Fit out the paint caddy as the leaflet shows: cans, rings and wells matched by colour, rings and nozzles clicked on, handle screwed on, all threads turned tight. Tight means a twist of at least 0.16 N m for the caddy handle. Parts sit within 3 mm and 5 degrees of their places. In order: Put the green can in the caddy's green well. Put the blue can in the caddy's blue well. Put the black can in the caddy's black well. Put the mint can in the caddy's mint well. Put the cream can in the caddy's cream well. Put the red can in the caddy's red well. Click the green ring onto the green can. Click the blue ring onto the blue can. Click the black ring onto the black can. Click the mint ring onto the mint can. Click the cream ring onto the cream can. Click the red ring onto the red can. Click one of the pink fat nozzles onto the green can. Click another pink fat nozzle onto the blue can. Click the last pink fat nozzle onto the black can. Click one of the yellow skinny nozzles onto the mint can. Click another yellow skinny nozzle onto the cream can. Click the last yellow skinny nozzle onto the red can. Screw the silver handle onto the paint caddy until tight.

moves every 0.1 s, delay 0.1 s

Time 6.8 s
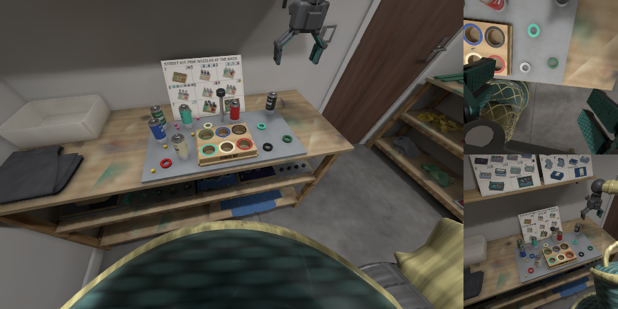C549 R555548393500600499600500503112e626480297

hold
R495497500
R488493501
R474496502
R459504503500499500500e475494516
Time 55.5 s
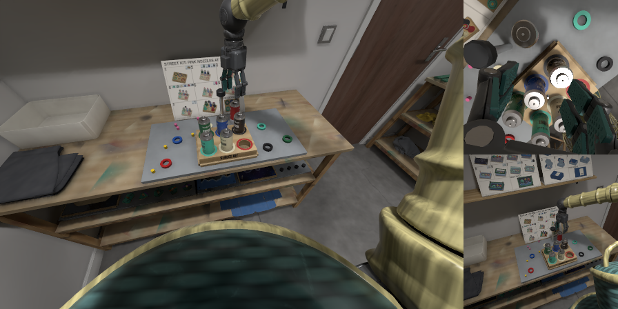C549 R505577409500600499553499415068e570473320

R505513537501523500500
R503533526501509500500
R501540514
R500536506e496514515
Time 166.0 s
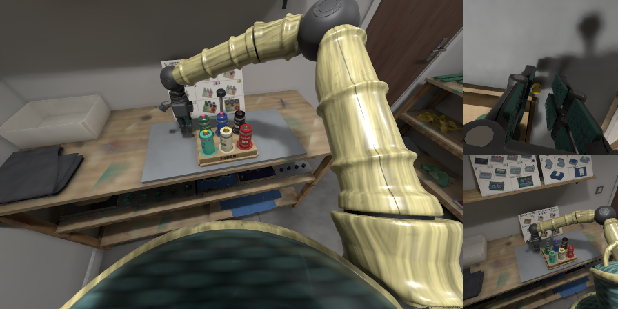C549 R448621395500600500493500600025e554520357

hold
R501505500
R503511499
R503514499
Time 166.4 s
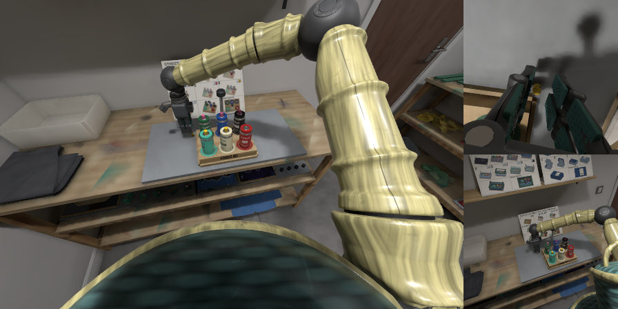C549 R449622395500600500493500600025e554521357

R501514500
R500512500e501509504
R500509500e501507503
R500505500
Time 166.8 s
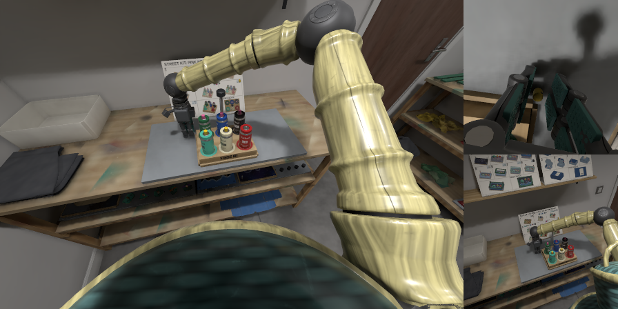C549 R449628395500600500493500600025e554524358

hold
hold
R500499500500500500474
hold
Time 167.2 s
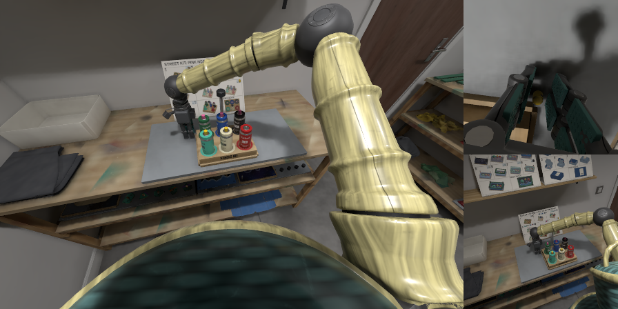C549 R449629395500600500493500600025e553524358

hold
hold
hold
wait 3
R500490500
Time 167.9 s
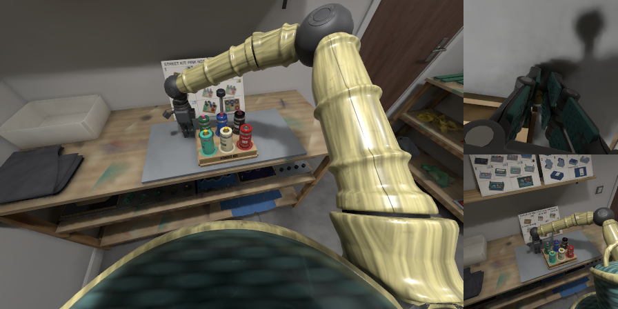C549 R449628395500600500493500600013e553524358

R500478500
R500464499e507484493
R501455499e509482492
R504450499e511478489
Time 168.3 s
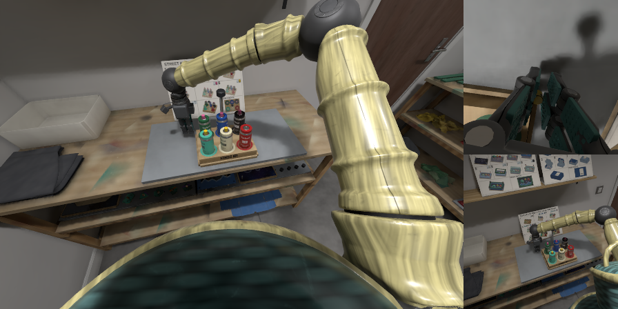C549 R449617395500600500493500600013e556517355

R509449498500501500500e513476487
R516451495500507500500e519473485
R525455493499515500500e524471482
R534462491499524500500e529470479
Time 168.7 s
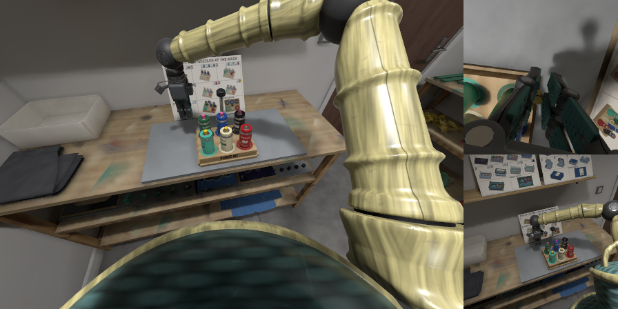C549 R455595393500600501500499600013e564505348

R540469489499531500500e533469476
R544474487499534500500e535469474
R547479486499535500500e536472472
R549484486499535499500e536475470
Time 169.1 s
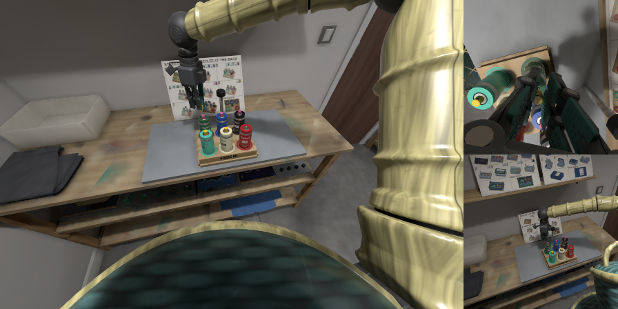C549 R472582388499600500545500589013e580492337

R550488487499535499500e535477469
R551492486499535500500e534479468
R551497486500535500500e533481467
R551502486500534499500e531484469
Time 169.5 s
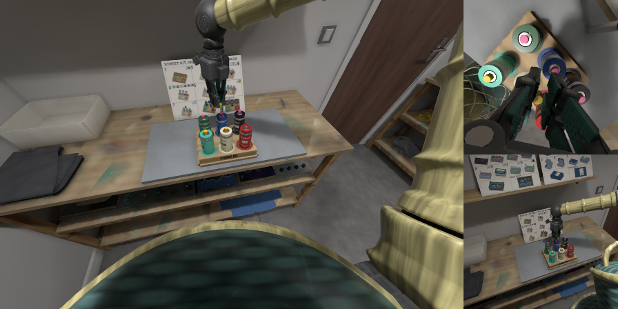C549 R494577382499600500584501555013e596483323

R548508487499531499500
R538516489499520499500
R527521492
R515520496
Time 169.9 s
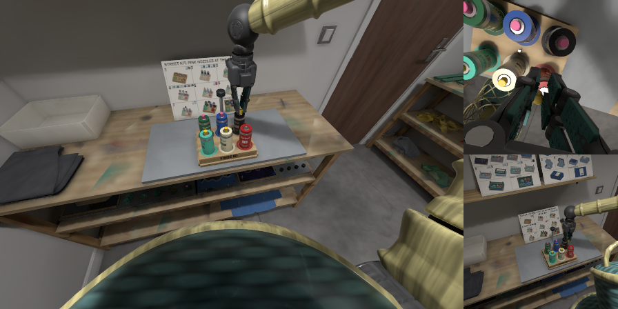C549 R513582377500600500598500521013e605480314

R505516499500500500500e505506504
R501509500
R500503500
hold
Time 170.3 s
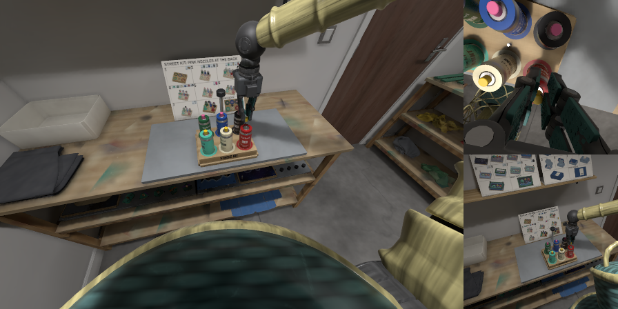C549 R515588376500600500598500521013e607481315

hold
R500503495
R500507491
R500507493
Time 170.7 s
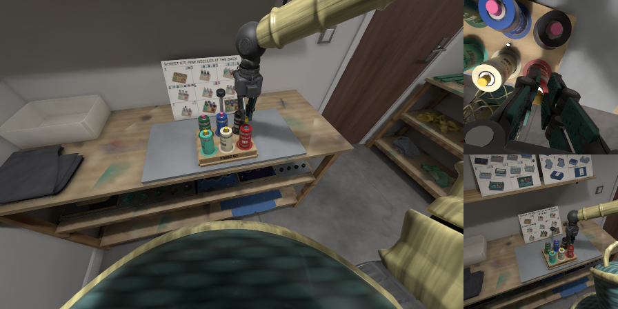C549 R515589375500600500598500521013e607481315

R500506496
R500506499
R500506500
R500506500
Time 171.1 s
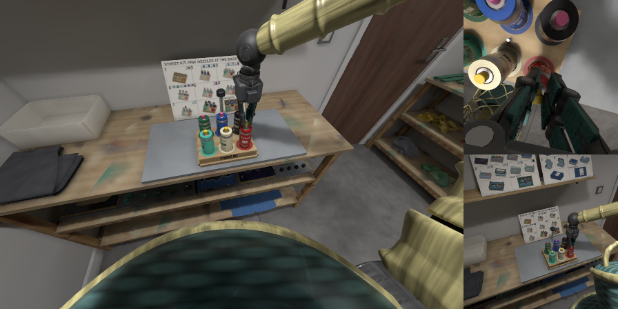C549 R516592373500600500598500521013e606481315

R500507500
R499509500
R499511500e500504505
R500510500
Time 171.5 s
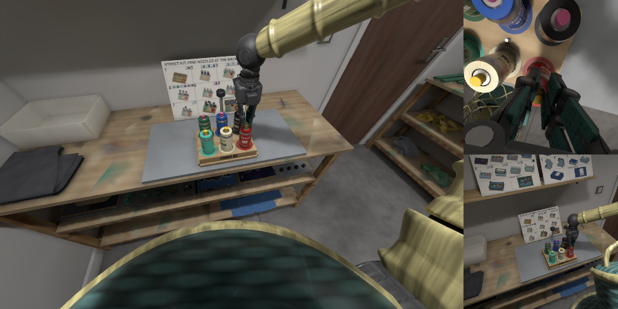C549 R515594374500600500598500521013e606482317

hold
hold
R500504500
R500501500
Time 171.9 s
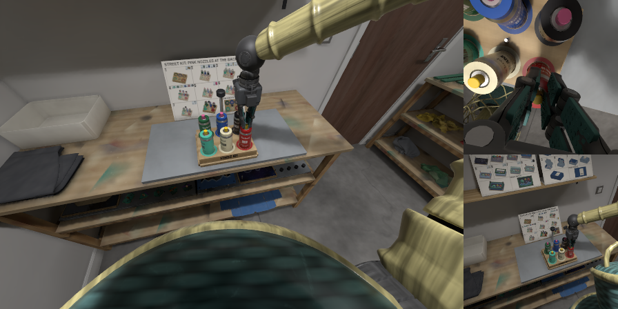C549 R516594374500600500598500521013e606482317

R500498499
R499496499
R499496500
hold
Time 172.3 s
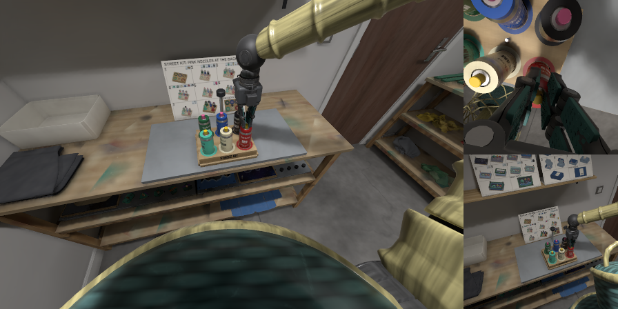C549 R516593373500600500598500521013e606482316

hold
hold
R500501500
R500502500500500500513
hold
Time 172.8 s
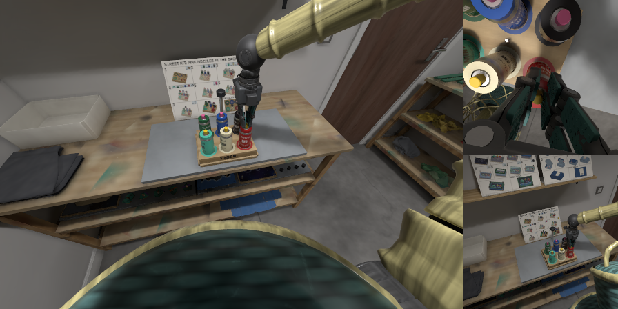C549 R516594373500600500598500521014e606482316

R500500499
hold
hold
hold
R498492503
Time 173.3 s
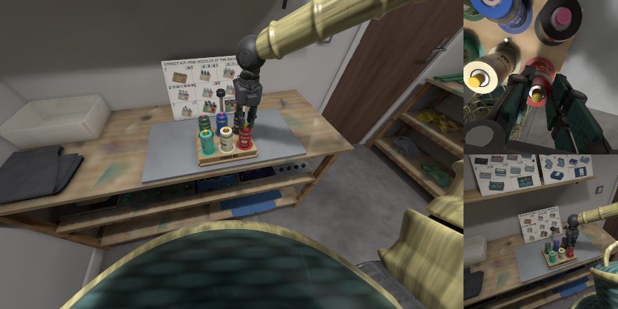C549 R516594373500600500598500521026e606482316

R495484507500498500536
R489482518500489500500e496506509
R483485528500479499500e493515521
R480489536500471499500e490520528
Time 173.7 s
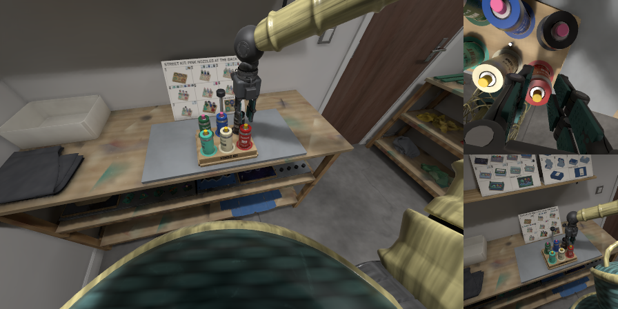C549 R512588379500600500595500532052e604484320

R478490537500464500500e488523530
R477490537500462500500e486524529
R477490537501462500500e484524528
R477490538501461500500e482523527
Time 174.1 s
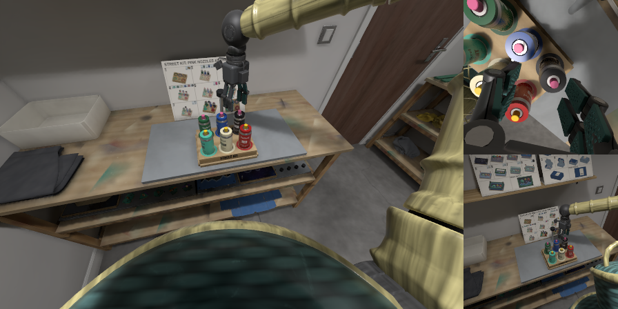C549 R503583395500600500566500575062e598494333

R478491537500462500500e479523526
R478492537500464500500e477522524
R479494537501469500500e476521522
R483498534501482500500e477517518
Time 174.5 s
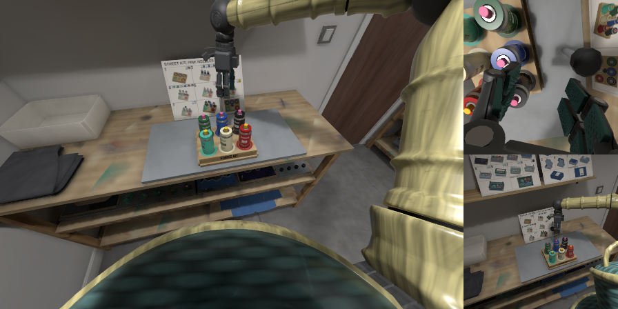C549 R494579411500600499516501599062e588504343

R488503530501494500500e479513514
R493504522
R496505514
R498503507
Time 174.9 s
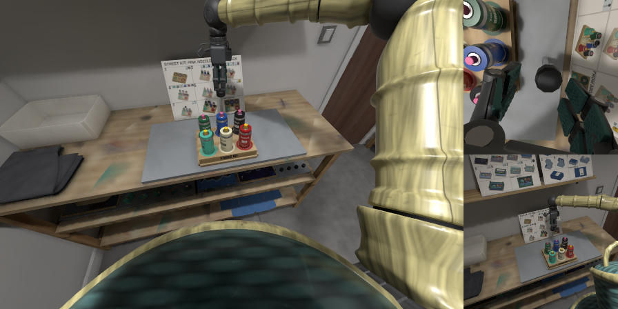C549 R489579423500600499505501600062e581508348

hold
hold
hold
R500507500
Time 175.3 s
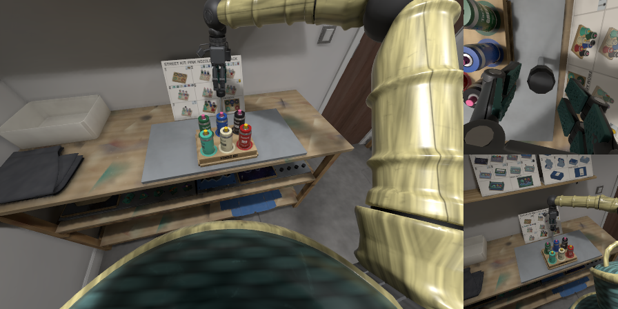C549 R489580424500600500506500600062e581509348

R500515500
R500520500
R500519500
R500515500e502508504
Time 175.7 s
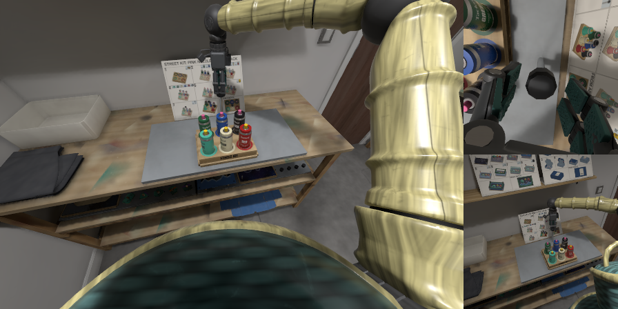C549 R489587424500600500506500600062e581511349

R500511500
R500506500
hold
hold
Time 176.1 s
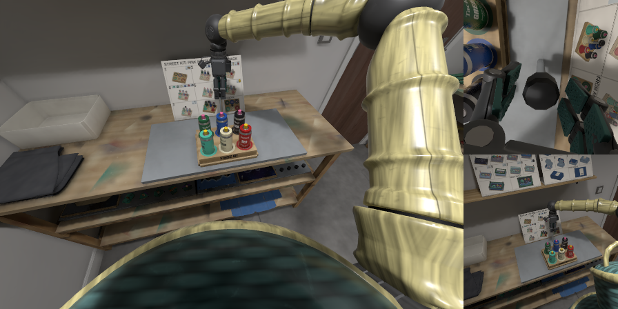C549 R489591424500600500506500600062e581513350

R500500500500500500466
R500500500
hold
hold
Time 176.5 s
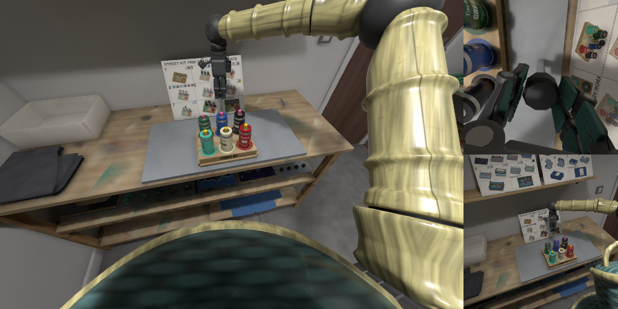C549 R489591424500600500506500600041e581512350

hold
hold
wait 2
R500490500
R500478499
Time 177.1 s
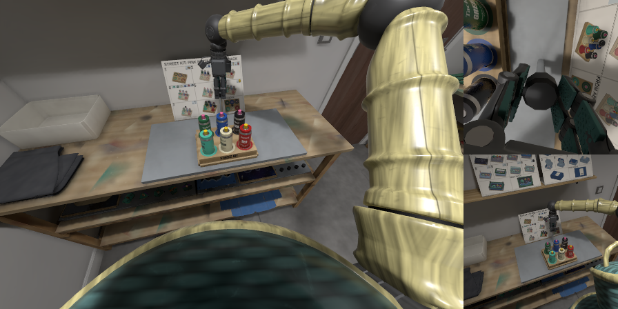C549 R489589424500600500506500600041e581512350

R500464495e502486492
R502456490e504483489
R505453483e509478484
R508456476500497500500e515478482
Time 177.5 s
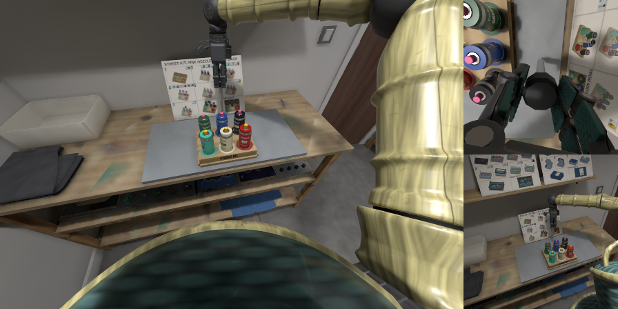C549 R490572420500600500506500600041e584504345

R512463474500485500500e521485485
R514471476499472499500e524495489
R516477478499464499500e525501492
R516480478499460500500e526504493
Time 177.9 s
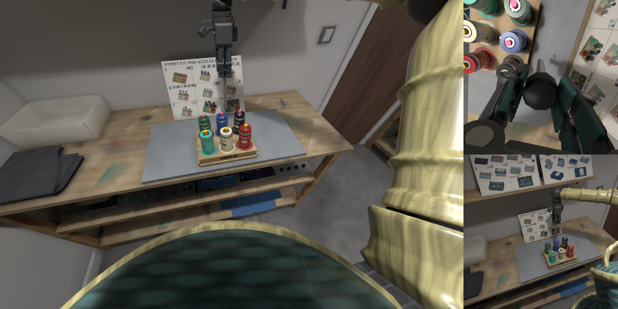C549 R496559409500600501470500595041e594501339

R515481475499459500500e526505493
R513483474500459499500e524505494
R509486472500459499500e521506495
R503489469499459500500e518507496
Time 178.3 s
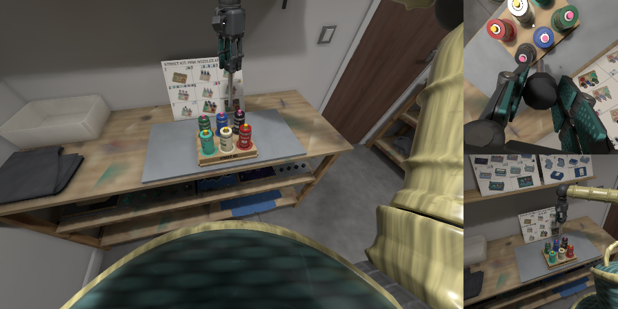C549 R501551398500600501420499560041e604503336

R497493467499459500500e513508499
R492498468499459499500e508509502
R488506470499459499500e504511506
R486514472499461500500e502514508
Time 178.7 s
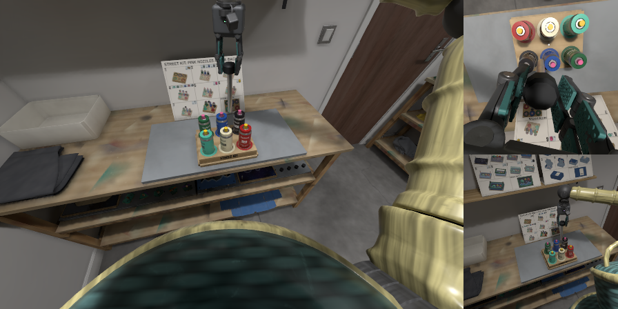C549 R499550384500600500400500503041e608506337

R488526476500472500500e503516509
R491536481500485500500e503517509
R495539489499494500500
R497536495
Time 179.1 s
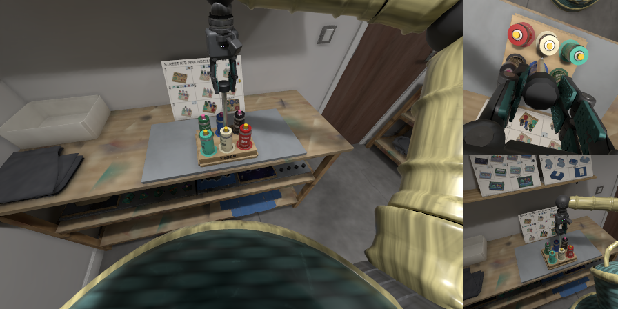C549 R495564376500600500403500475041e609513340

R499526498
R499516499
R500508499
hold
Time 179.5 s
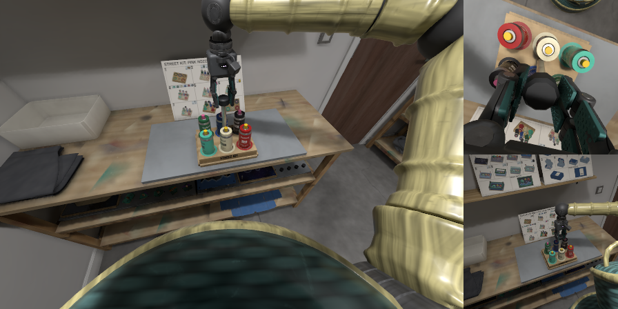C549 R495573376500600500403500475041e610515342

hold
hold
R499499500
R499501502e500505503
R499503503e499505503
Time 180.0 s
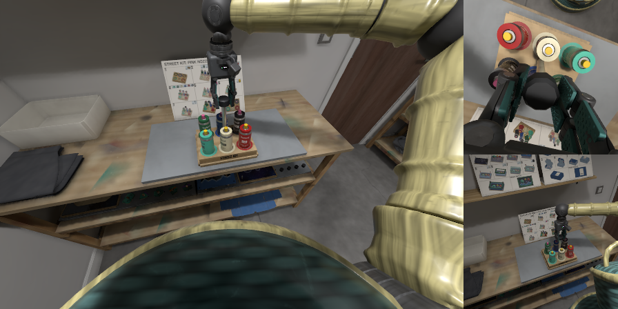C549 R495573376500600500403500475041e610516342

R499504504
R498503503
R498504502
R499505502
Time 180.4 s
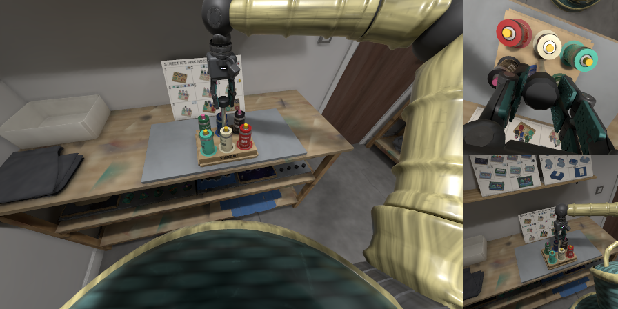C549 R494575377500600500403500475041e609517343

R500505501
R500504500
R499504499
R499504499
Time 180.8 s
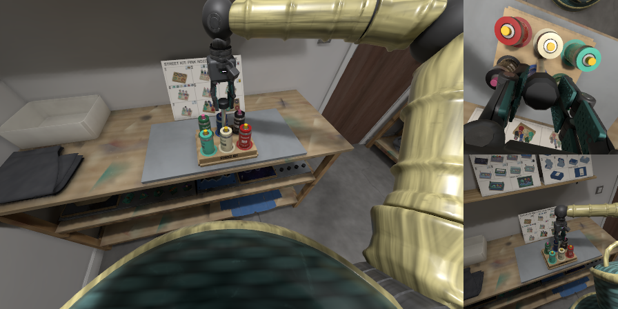C549 R494577378500600500403500475041e609518343

R500504500
R500504500
R500504500
R499504500
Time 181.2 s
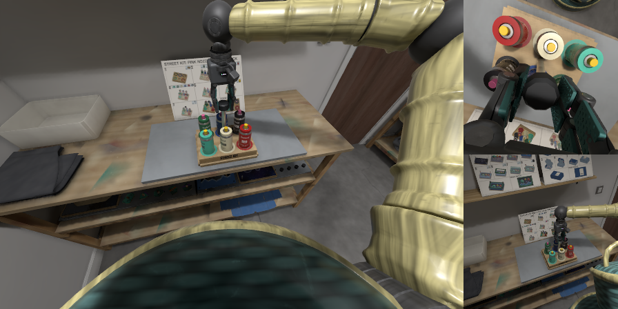C549 R494579378500600500403500475041e609518343

R500499499
hold
hold
hold
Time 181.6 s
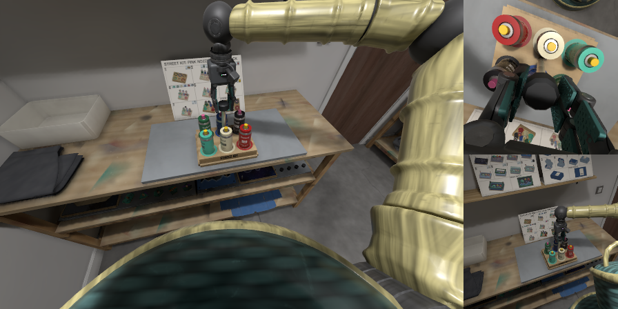C549 R494579378500600500403500475041e609518343

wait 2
R499499499500511500500
R499500499500524500500
R499500499500537500500e498487494
R499500499500548500500
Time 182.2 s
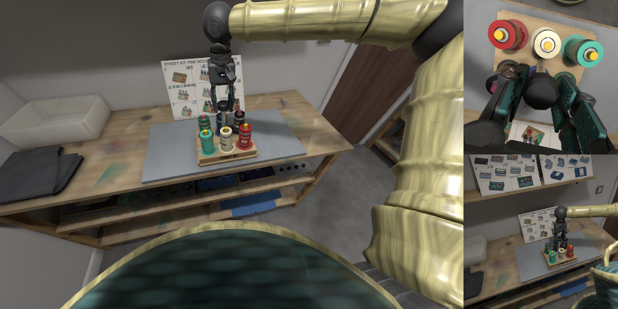C549 R494579378500600500400500500041e608514342

R500500499500552501500e496481490
R499500499500553501500
R499500499500553500500e494479489
R499500499500551500500
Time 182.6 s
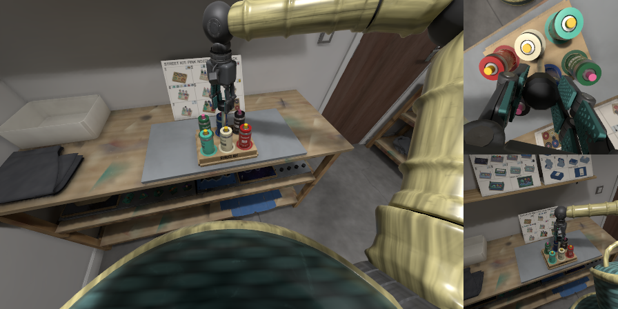C549 R494579378500600500429500571041e606505337

R499500499500538500500e495485492
R499500499500524500500
R499500499500518500500
R499500499500518500500
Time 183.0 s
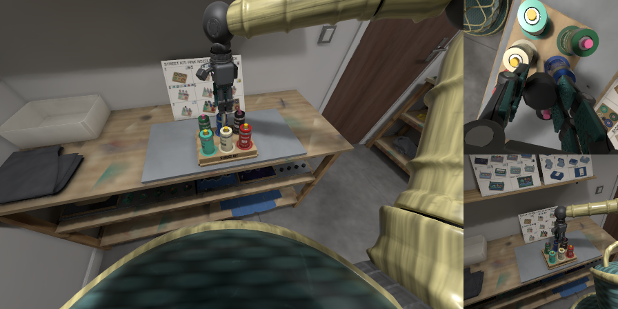C549 R494579378500600500473500596041e604499334

R499500499500518500500
R499500499500520500500e497493496
R499500499500532500500
R499500499500545500500e490479487
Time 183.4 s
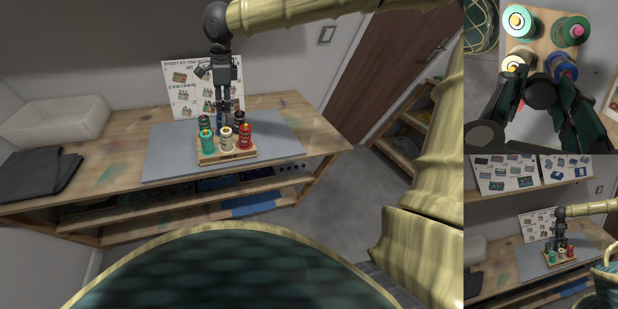C549 R494579378500600500505500600041e601495331

R499500499500551500500
R499500499500553500500e484475484
R499500499500553500500
R499500499500553500500e479474482
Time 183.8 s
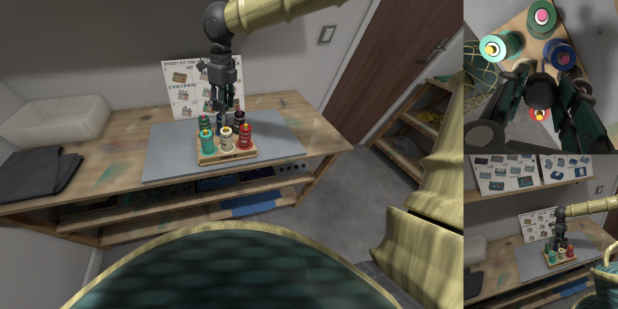C549 R494579378500600500574500568041e595484324

R499500499500553500500
R499499499500553500500e474474479
R499499499500553500500
R499499499500553500500e469475478
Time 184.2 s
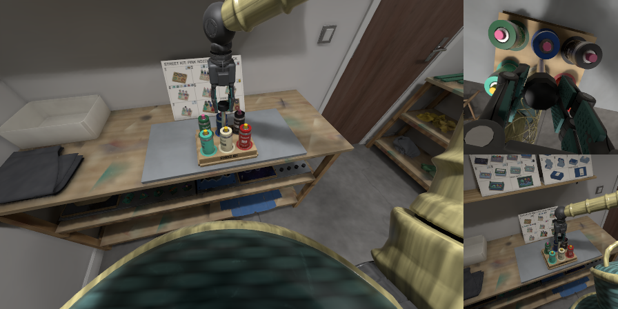C549 R494579378499600500600501494041e584472315

R499499499500553500500
R499499499500553500500e464477476
R499499499500553499500
R499499499500553499500e459481475
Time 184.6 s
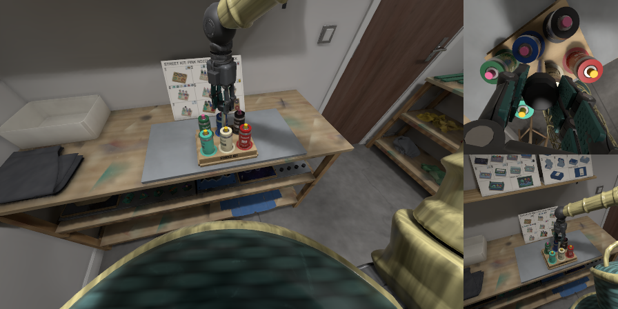C549 R494579378499600500564500423041e569463305

R499499498500552499500
R499499498500552500500
R499499498500553499500e453488476
R499499498500550499500
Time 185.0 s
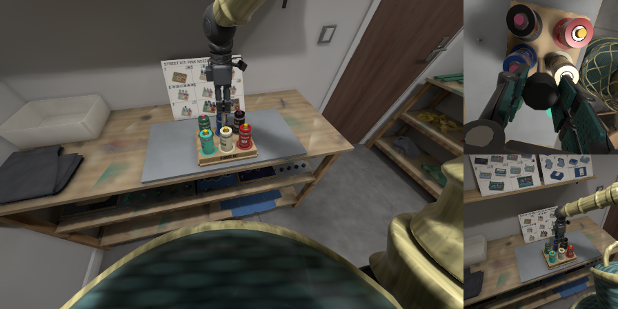C549 R494579378499600500490500401041e551456294

R499499498500534499500
R499499498500518499500
R499499498500510500500
R499499498500508500500
